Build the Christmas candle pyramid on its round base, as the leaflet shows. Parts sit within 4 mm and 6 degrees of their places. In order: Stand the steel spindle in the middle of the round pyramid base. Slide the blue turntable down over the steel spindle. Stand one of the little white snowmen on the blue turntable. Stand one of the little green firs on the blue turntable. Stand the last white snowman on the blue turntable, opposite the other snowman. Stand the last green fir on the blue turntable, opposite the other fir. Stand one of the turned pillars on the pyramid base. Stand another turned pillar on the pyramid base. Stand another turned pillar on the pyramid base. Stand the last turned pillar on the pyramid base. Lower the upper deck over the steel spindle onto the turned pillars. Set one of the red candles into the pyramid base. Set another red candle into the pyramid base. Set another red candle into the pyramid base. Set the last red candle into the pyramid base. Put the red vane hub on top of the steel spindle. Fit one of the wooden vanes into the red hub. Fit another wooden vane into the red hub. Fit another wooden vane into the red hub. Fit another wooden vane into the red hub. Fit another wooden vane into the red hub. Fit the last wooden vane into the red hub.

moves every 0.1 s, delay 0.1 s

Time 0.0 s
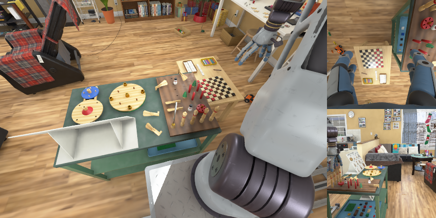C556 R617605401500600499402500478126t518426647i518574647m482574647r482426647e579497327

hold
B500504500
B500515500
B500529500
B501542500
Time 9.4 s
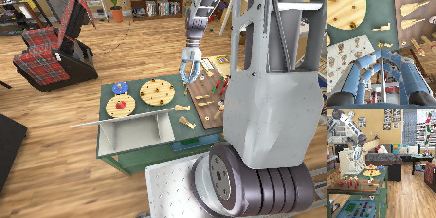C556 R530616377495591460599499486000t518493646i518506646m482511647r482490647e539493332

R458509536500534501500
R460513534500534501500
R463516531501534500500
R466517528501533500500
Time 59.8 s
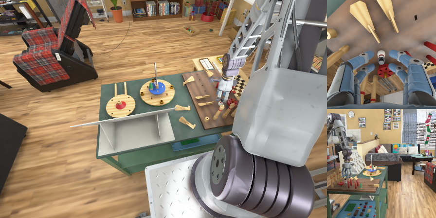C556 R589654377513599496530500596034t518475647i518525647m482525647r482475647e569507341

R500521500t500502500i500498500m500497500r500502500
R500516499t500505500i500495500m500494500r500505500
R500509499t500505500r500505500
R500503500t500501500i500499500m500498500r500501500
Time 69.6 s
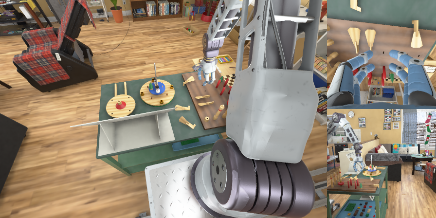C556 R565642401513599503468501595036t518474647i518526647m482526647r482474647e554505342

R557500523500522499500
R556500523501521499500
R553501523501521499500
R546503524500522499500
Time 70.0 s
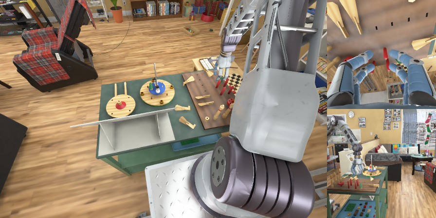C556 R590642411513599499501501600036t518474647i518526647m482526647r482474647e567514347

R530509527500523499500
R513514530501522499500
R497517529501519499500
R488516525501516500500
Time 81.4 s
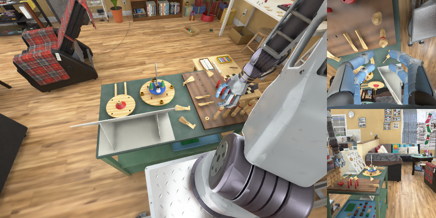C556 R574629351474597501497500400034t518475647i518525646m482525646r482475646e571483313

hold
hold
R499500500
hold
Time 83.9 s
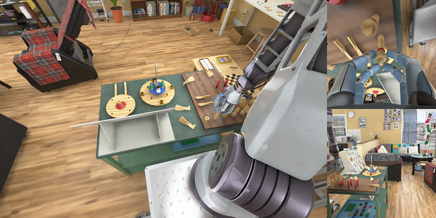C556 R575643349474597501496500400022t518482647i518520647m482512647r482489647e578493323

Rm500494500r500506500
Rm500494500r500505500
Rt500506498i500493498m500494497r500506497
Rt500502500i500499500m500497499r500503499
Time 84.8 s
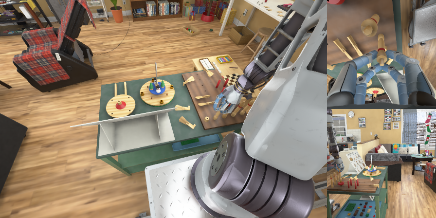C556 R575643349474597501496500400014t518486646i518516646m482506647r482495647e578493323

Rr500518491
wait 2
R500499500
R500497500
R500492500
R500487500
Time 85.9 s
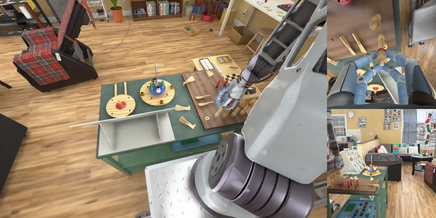C556 R575635350474597501497500400013t518486646i518515645m482506646r482495646e574487318

R509480541500480500500
R508483552500474500500
R501486558500470500500
R492488557500468500500
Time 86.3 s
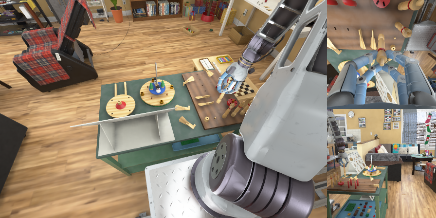C556 R579625370476597492532500405013t518486646i518515645m482506646r482495646e571489321

R478492552500468500500
R466495546500469500500
R455498541500470500500
R448500537501471500500
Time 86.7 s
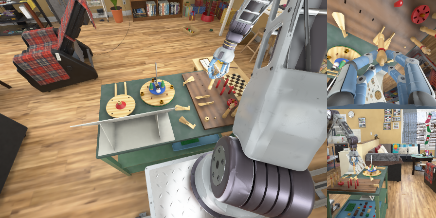C556 R568622392483597480572499431013t518486646i518515645m482506646r482495646e564497334

R445500535501472500500
R445500534500472501500
R445500534500471501500
R445500534501471500500
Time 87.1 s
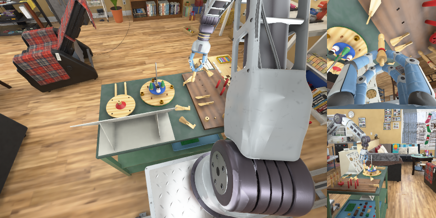C556 R547622405491596475593499463013t518486646i518515645m482506646r482495646e549506344

R444500533501472500500
R444501533500472500500
R445501530500471501500
R444502524500470501500
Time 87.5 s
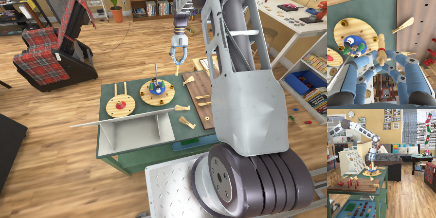C556 R523622420502596474600499506013t518486646i518515645m482506646r482495646e532519352

R443503512501469500500
R442506499501468500500
R444507484500469500500
R448510474500470500500
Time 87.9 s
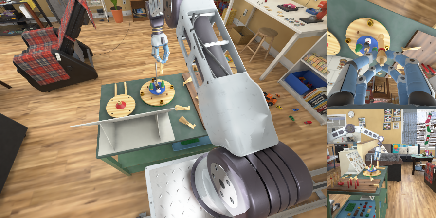C556 R495624425515596478583500556013t518486646i518515645m482506646r482495646e516531354

R456511470501474501500
R465513472500479501500
R478514480500486500500
R488514489500493500500
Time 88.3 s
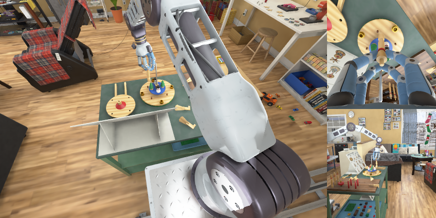C556 R478629413521597485557500582013t518486646i518515645m482506646r482495646e503526347

R496510496
R499506499500499500500
R500502500
hold
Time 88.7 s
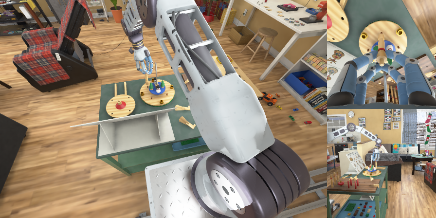C556 R476633411522597486553500585013t518486646i518515645m482506646r482495646e500526346

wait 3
R500502500
R500505500
R500509501
R500512501
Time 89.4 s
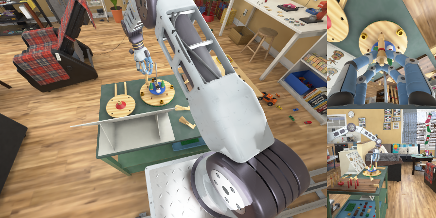C556 R476634411522597486553500585013t518486646i518515645m482506646r482495646e500527346

R500513501
R500510501
R500507500
R500504500
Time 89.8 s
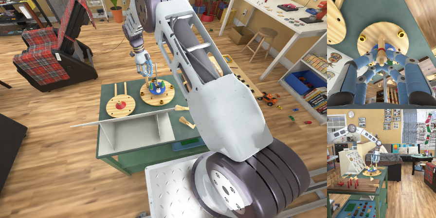C556 R476639411522597486553500585013t518486646i518515645m482506646r482495646e499530348

R500502500
hold
hold
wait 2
R500503500
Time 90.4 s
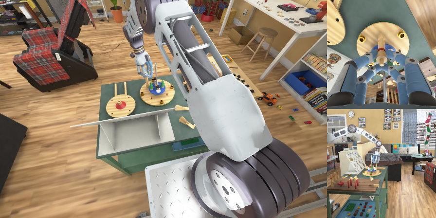C556 R476640411522597486553500585013t518486646i518515645m482506646r482495646e499531348

R500506500
R500506500
R500505500t500507497i500489496m500487494r500513494
Rt500502499i500496499m500495498r500505498
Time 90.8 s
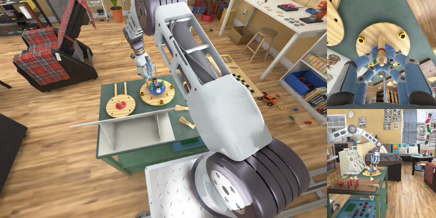C556 R476642411522596486553500585013t518486646i518515645m482506646r482495646e499532348

Rt500499500i500501500m500501500r500499500
hold
Rt500499500i500501500
Rt500499500i500501500m500501500r500499500
Rt500497500i500503500m500503500r500498500
Rt500493500i500507500m500508499r500492499
Rt500492501i500509501m500513500r500487500
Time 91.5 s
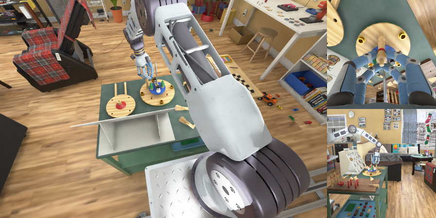C556 R476643411522597486553500585018t518484646i518518646m482508647r482493647e499533349

Ri500506501m500513500r500486500
Rt500498500
Rt500501500i500499500m500504500
hold
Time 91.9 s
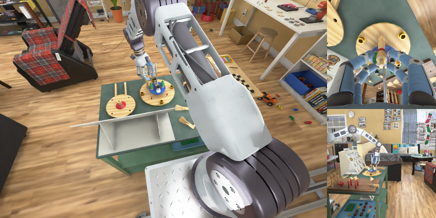C556 R476643411522597486553500585034t518476647i518525647m482522647r482479647e499533349

Ri500498500
Ri500498500
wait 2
R500498500
R500495500
R500487500
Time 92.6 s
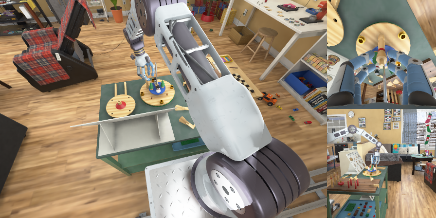C556 R476643411522597486553500585030t518477647i518523647m482523647r482477647e499532348

R501478500500501500500t500498500i500502500m500502500r500498500
R504468502500505500500
R509461505500509500500
R515453508500516500500
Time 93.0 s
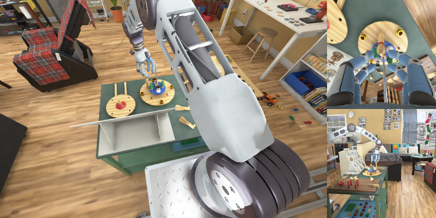C556 R477634412522597486556500583032t518476647i518524647m482524647r482476647e500527347

R521448511499522500500
R526447511499526500500
R530448510500529500500
R536455504500530500500
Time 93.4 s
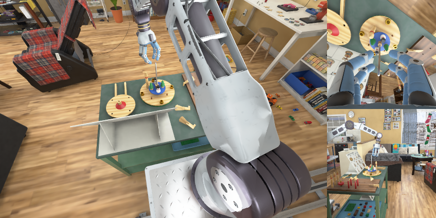C556 R485612416516597480578500562034t518475647i518525647m482525647r482475647e509519346

R541466496499529500500
R547480486499529500500
R553490479500529500500
R557496474500529500500
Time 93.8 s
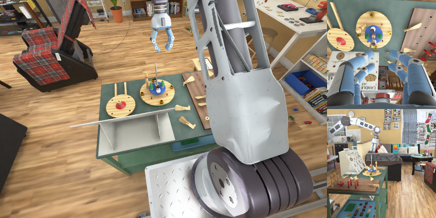C556 R502597414505597475598500522034t518475647i518525647m482525647r482475647e522508343

R557499472500528500500
R557500471499528499500
R558500470499528500500
R558500471500528500500
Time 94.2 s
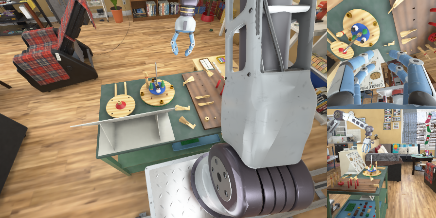C556 R527596402494597475598500478034t518475647i518525647m482525647r482475647e538494333

R558499471500528499500
R557500471500528499500
R557500470500529500500
R558500470500529500500
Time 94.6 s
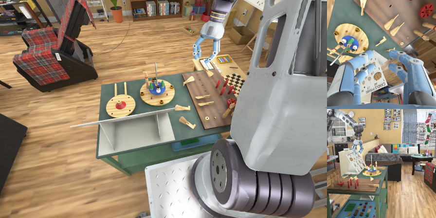C556 R552596389484597480579500439034t518475647i518525647m482525647r482475647e552485322

R557501470500528500500
R552506470499528500500
R546513469499529499500
R536525469500529499500
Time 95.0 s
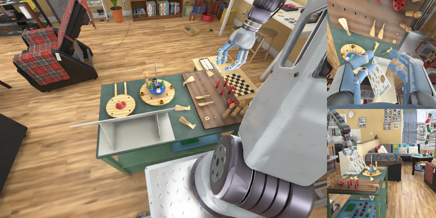C556 R576597376476596488545500411034t518475647i518525647m482525647r482475647e564481312

R525537468500530499500
R516547468500530500500
R509550469500528500500
R505546474500524499500
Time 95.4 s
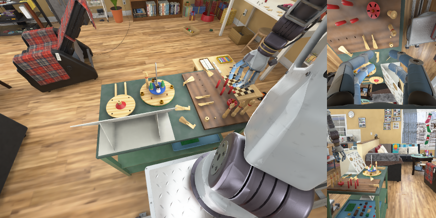C556 R588612363474596500501500400034t518475647i518525647m482525647r482475647e572481308

R503537479500519499500
R502523486500512499500
R501512493499506500500
R500505498
